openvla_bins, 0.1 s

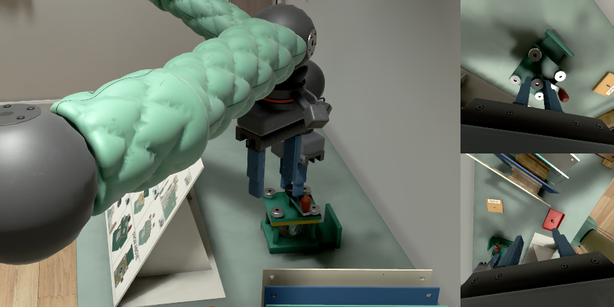R 60 37 1079, -3 88 47, -72 31 -63, 58. L 116 61 1447, -3 89 46, 58 39 -72, 25. Camera 845, 2 -89 -46

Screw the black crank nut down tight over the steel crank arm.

128 128 128 128 128 128 136 128 128 128 127 163 145 92
